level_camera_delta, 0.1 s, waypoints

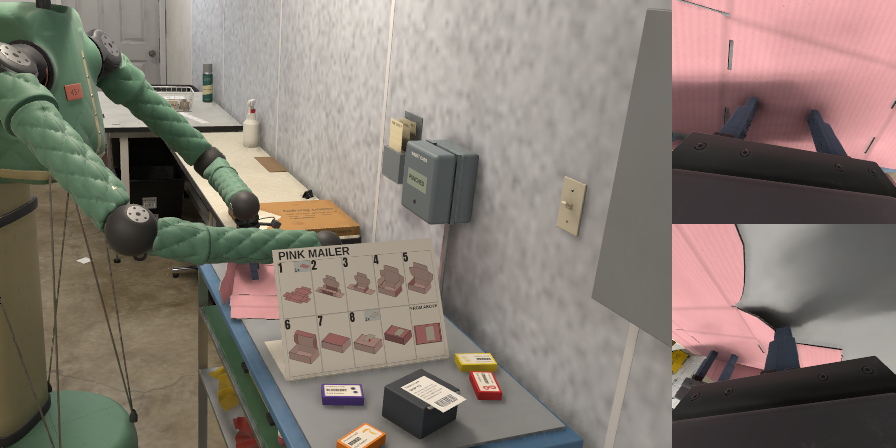R -49 857 1835, -31 89 35, 5 38 -92, 0. L -192 869 2049, 17 99 1, 8 0 -100, 70. Base. Camera 893, 2 33 95, 100 -6 0

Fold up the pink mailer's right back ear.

R500480520513500501501 L500506498500501500501 B500500500
